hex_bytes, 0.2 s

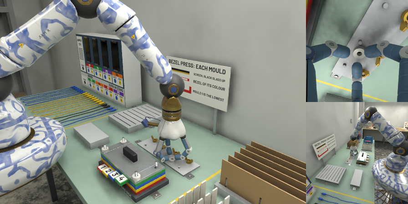R 50 452 664, -1 100 1, 78 0 63, 26, tips 0 -21 132, 18 11 132, -18 10 132. Base. Camera 473, -1 35 94, 100 2 0

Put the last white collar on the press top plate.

8007F888F800800800D1D800800800800800800800800800800800800
